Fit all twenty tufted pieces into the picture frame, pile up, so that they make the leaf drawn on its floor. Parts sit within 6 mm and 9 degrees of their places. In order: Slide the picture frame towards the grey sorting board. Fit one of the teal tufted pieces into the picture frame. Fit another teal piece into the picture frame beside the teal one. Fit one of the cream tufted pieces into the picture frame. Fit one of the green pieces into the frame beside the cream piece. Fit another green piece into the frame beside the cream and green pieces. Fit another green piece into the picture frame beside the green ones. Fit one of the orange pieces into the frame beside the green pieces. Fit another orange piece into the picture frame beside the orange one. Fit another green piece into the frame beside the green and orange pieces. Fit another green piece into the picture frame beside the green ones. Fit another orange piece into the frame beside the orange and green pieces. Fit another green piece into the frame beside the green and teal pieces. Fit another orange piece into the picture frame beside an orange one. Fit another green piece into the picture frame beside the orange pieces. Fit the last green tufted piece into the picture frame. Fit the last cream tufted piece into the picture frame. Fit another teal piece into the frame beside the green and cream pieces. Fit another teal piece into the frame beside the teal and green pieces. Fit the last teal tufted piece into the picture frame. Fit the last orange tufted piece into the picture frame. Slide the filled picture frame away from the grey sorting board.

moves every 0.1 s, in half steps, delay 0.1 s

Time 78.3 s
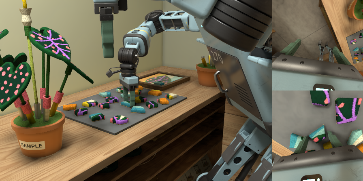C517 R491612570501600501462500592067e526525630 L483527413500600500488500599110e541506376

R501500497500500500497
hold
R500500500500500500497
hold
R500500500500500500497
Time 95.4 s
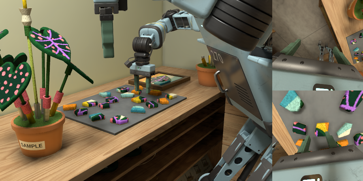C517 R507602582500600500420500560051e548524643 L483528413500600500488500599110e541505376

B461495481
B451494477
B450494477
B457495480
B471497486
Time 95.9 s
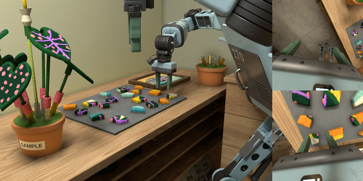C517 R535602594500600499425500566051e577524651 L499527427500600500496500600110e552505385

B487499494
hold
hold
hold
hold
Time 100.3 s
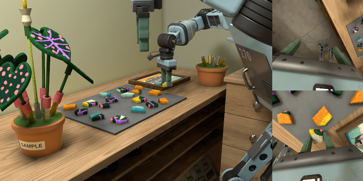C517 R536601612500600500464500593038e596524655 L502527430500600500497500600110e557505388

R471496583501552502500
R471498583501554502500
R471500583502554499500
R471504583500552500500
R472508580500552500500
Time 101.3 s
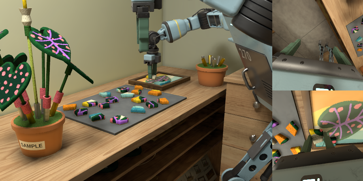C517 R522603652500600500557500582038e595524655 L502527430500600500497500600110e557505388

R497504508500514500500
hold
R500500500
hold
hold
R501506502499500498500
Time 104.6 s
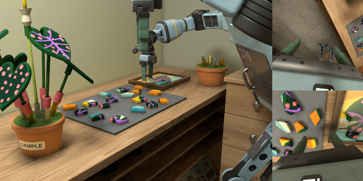C517 R515600630498600495543506590075e586526652 L502527430500600500497500600110e557505388

R465490387500472500500e424504466
R467494386502472499500e424508462
R466494384502470499500e421506454
R467496386502470499500
R465500387500470500500
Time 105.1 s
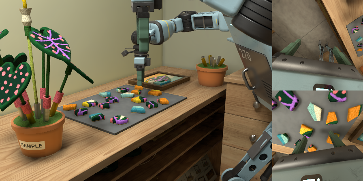C517 R505597596500600496514504599075e565527643 L502527430500600500497500600110e557506388

R465502387500470500500
R467504386501470502500
R467506386503472501500e430504418
R465510387503470501500e433504410
R465512387501470502500e440508406
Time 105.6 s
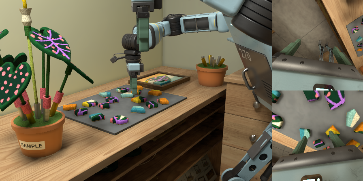C517 R495597565501600498486502599075e545529623 L502527430500600500497500600110e557505388

R468514388500470500500
R466514391501472502500
R468516394501472502500
R472518410501472502500
R480516428501472502500
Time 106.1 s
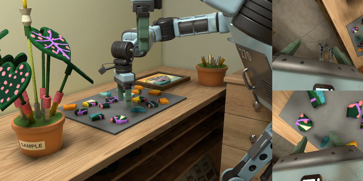C517 R486601536501600499460501592075e532533596 L502527430500600500497500600110e557505388

R486512454501478502500
R491508473501486502500
R495504489
R498502496498498501500
hold
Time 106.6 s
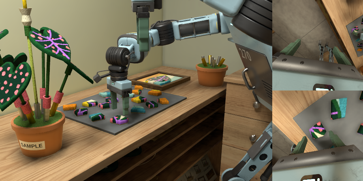C517 R482604524500600500445500584075e529534583 L502527430500600500497500600110e557505388

hold
R497514503503500501500
R495528504
R497536503502500499500
R499534503
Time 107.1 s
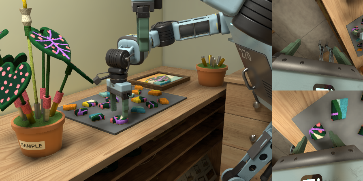C517 R482607524500600501445499583075e529536582 L502527430500600500497500600110e557505388

R500524500
R500516500
hold
hold
hold
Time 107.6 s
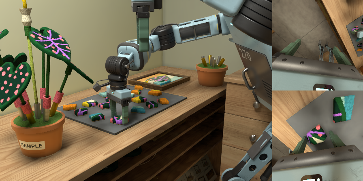C517 R482613525500600501445499583075e530539581 L502527430500600500497500600110e557505388

R500500500500500500480
hold
hold
hold
hold
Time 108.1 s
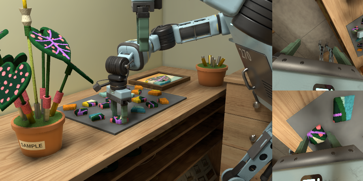C517 R482613525500600501445499583062e530539581 L502527430500600500497500600110e557505388

hold
R500500500500500500490
hold
R500496500
R500488500
R500478500
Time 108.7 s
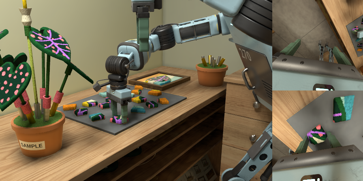C517 R482613525500600501445499583062e530539581 L502527430500600500497500600110e557505388

R500470500
R500470500
R500474500
R500484500
hold
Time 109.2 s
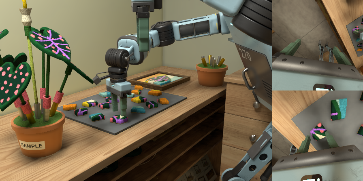C517 R482605525500600501445499583052e529535583 L502527430500600500497500600110e557505388

hold
hold
R500498500500500500523
hold
hold
hold
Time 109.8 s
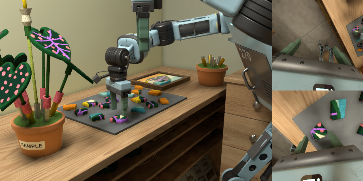C517 R482605525500600501445499583075e529535583 L502527430500600500497500600110e557505388

hold
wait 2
R500508504500494500500
R499514507500490500500
R497518508500490500500
R499518507500490500500
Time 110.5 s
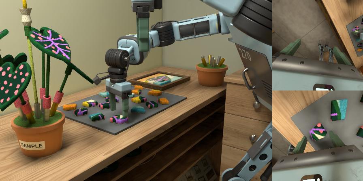C517 R481606525500600501441499581075e529536583 L502527430500600500497500600110e557505388

R500524504
R501528502
R500524500
R500516500
hold
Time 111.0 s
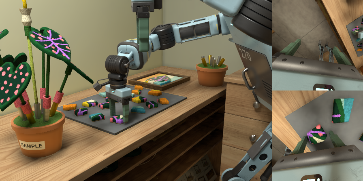C517 R481613526500600501438499579075e530539582 L502527430500600500497500600110e557505388

R500502500
R500500500500500500479
hold
hold
hold
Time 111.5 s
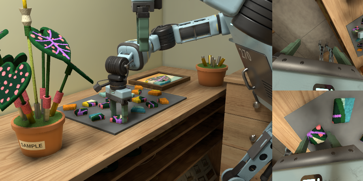C517 R481613526500600501438499579062e530539582 L502527430500600500497500600110e557505388

hold
hold
R500498500500500500507
R500494500
R500486500
R500480500
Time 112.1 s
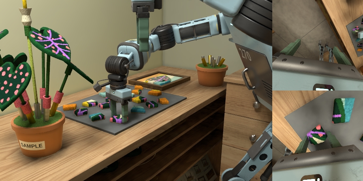C517 R481613526500600501438499578063e530539582 L502527430500600500497500600110e557505388

R500474500
R500472500
R500476500
R500482500
R500490500
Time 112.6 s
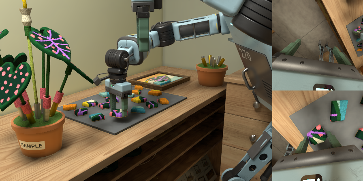C517 R481606526500600501438499579063e529536584 L502527430500600500497500600110e557505388

hold
hold
R504496509500512500500
R507492523500526500500
R514488540500540500500
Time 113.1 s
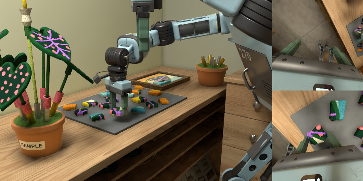C517 R482605527500600501441499581063e529535585 L502527430500600500497500600110e557505388

R519488553499550498500
R523486568499554498500
R529484581500556500500
R531486587500556500500
R531488587499556498500
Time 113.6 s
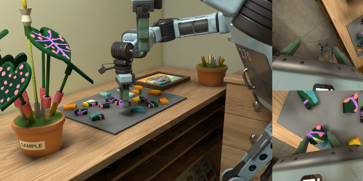C517 R487601542500600501482499598063e534533602 L502527430500600500497500600110e557505388

R530488585499554498500
R530488585500554500500e543486575
R532492584500556500500e546484570
R533492586499556498500
R531494587499554498500
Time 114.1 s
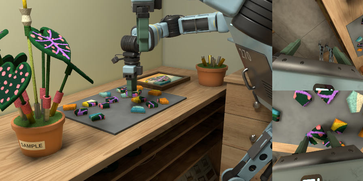C517 R496598565500600500533500594063e545530623 L502527430500600500497500600110e557506388

R531496587499554498500
R531496587500556500500
R531496587502556499500
R531498587502554499500
R531500587500554500500
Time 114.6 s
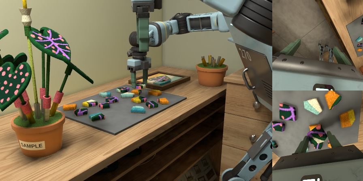C517 R504596589500600500576500566063e561529639 L502527430500600500497500600110e557505388

R531502587500554500500
R531502587499556498500
R530502585499554498500
R529504588500554500500
R529506588500554500500
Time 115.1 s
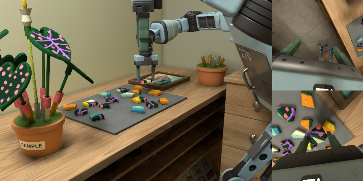C517 R512597610501600499597500525063e578527649 L502527430500600500497500600110e557505388

R531508587500556500500
R530510585502554499500
R531510587502554499500
R531510587500554500500
R531512587500556500500
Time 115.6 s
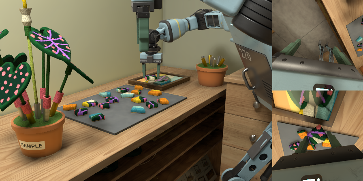C517 R521599635500600500595500469063e593525654 L502527430500600500497500600110e557505388

R530514585500556500500
R528514579500554500500
R525512567500552500500
R520512555500548500500
R512510536502538499500
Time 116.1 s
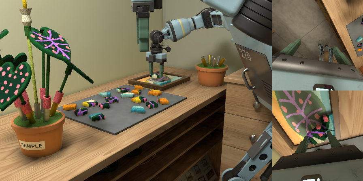C517 R529602657500600499568500426063e602523656 L502527430500600500497500600110e557505388

R508508520502528499500
R504504509500516500500
hold
hold
hold
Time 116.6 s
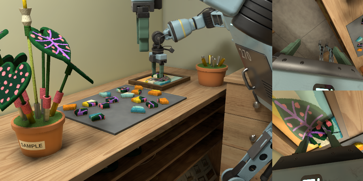C517 R531604662500600500550500413063e603523656 L502527430500600500497500600110e557505388

R501506497
R501512497
R501518497
R500520500499500498500
R501516502491500493500
R499510503480500489500
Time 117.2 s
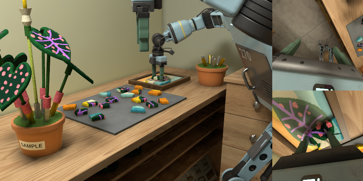C517 R531607662501600500550499413063e602523656 L502527430500600500497500600110e557505388

R498506501478498487500
R497506499480498489500
R500504494486500493500
R501502491
R501500491497500499500
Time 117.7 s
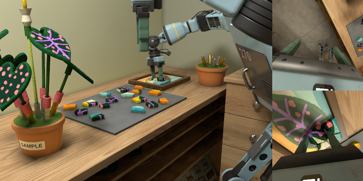C517 R531609662510598483549480415063e595527654 L502527430500600500497500600110e557505388

R501500493499500498518
hold
hold
hold
hold
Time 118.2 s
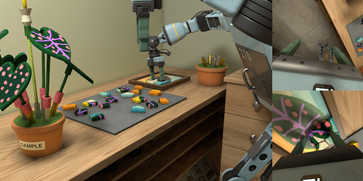C517 R531609660511598482549479415081e594527654 L502527430500600500497500600110e557505388

hold
R500492500
R500484500
R500474500
R499470498500498500497
R495476489501488502500
R491486478503476503497
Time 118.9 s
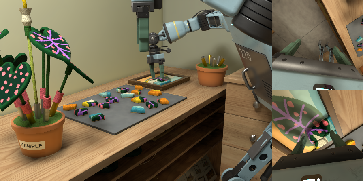C517 R531604660511598482549479416078e596525655 L502527430500600500497500600110e557505388

R487488462503462503500
R480486445503452503497
R473484427504446505500
R468484416504446505497
R468488410504448505500
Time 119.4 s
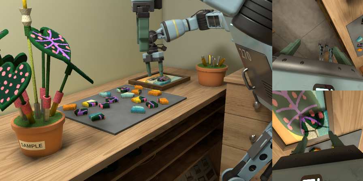C517 R527600648513599490577483438072e593526654 L502527430500600500497500600110e557505388

R467490408502448506500
R467494408502446506500e455508486
R465496408500446506500e448504482
R464500407500448506500e446508479
R464504407500448506500
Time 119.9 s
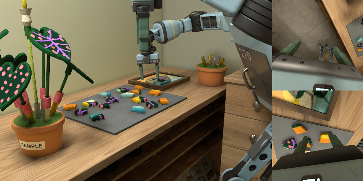C517 R517598624511599498598489483069e582528651 L502527430500600500497500600110e557505388

R464506407499448507500
R465510408499448507500
R466512410499448507500
R468514411499448507500
R472516425498450505500
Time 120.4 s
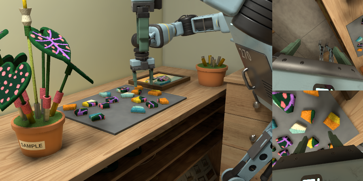C517 R508600599505600502595495531069e567532642 L502527430500600500497500600110e557505388

R479514442498452505500e465506473
R487512462497462503500
R491508478497474503500
R496504491496486502500
R498500496498496501500
